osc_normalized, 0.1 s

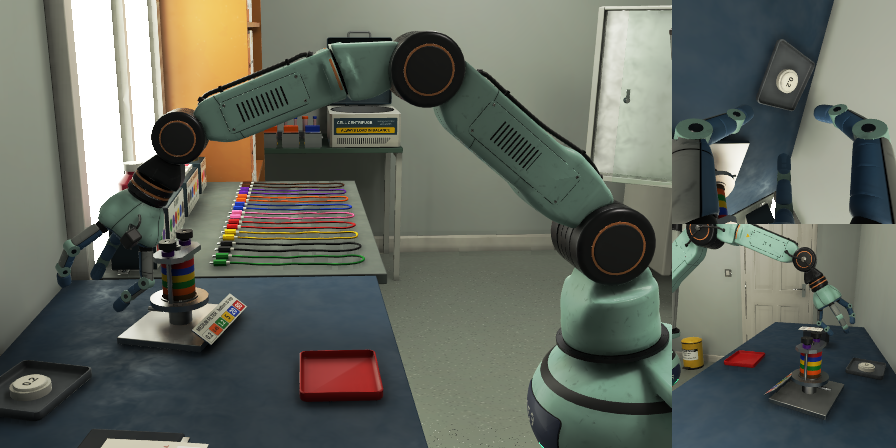R 711 23 157, 53 3 -85, 80 -34 49, 77, tips 0 -47 147, 40 23 146, -40 23 146. Base. Camera 416 1029 516, -5 -96 -26, -100 5 0

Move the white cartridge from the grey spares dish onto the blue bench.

[0.129, 0.029, -0.064, 0.106, -0.049, -0.146, -0.08, 0.000, 0.000, 0.000, 0.000, 0.000, 0.000, 0.000, 0.000, 0.000, 0.000, 0.000, 0.000]
